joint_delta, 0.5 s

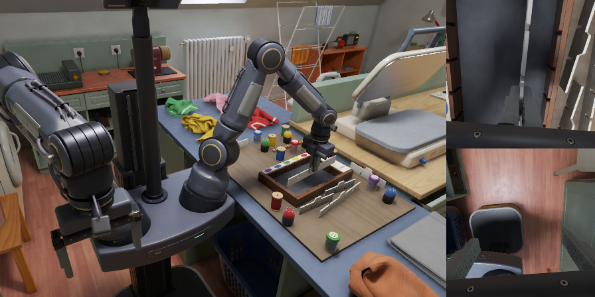R joints 6 1 17 97 -20 86 13, 370 -247 1136, 0 0 -100, 0 -100 0, 110. L joints 28 6 -44 108 -4 47 24, 171 562 949, 0 4 -100, 100 6 0, 4. Torso joints 514. Base. Camera 813 -304 1598, -71 49 -50, 55 84 4

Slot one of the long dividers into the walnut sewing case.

L513509497505517486478496 B500500500
